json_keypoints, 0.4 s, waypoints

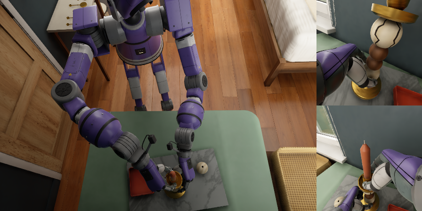R 692 18 1037, 1 57 -82, 100 -1 0, 16, tips 15 25 124, 15 69 126, 6 45 62, -10 44 56. L 691 25 862, 34 -63 -70, -88 -47 -1, 29, tips 16 -17 125, 16 -77 125, 7 -45 63, -10 -43 56. Base. Camera 813 16 1828, -48 1 -88, 19 98 -9
{"right": {"points": [690.9, -50.0, 1136.3, 673.5, 18.1, 1037.4, 709.9, 17.7, 1037.4], "thumb": [15.3, 25.4, 124.2], "index": [15.5, 68.7, 125.7], "middle": [6.3, 44.9, 62.4], "ring": [-10.2, 43.5, 55.8]}, "left": {"points": [650.2, 100.4, 945.9, 669.0, 13.6, 861.6, 712.1, 36.5, 861.8], "thumb": [15.7, -17.2, 124.5], "index": [15.8, -77.3, 125.2], "middle": [6.5, -44.8, 62.9], "ring": [-9.9, -43.2, 55.9]}, "base": [0.0, 0.0, 0.000]}

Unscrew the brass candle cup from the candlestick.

{"right": {"points": [652.5, -37.7, 1134.7, 674.3, 30.3, 1036.3, 706.9, 8.0, 1036.1], "thumb": [15.4, 24.0, 124.2], "index": [15.6, 70.5, 125.6], "middle": [6.3, 44.4, 64.8], "ring": [-10.2, 42.6, 57.8]}, "left": {"points": [650.3, 99.6, 940.6, 674.9, 16.6, 855.8, 705.0, 32.5, 855.8], "thumb": [15.0, -44.4, 118.3], "index": [17.5, -51.8, 119.5], "middle": [6.5, -44.9, 62.9], "ring": [-9.9, -43.3, 55.9]}}
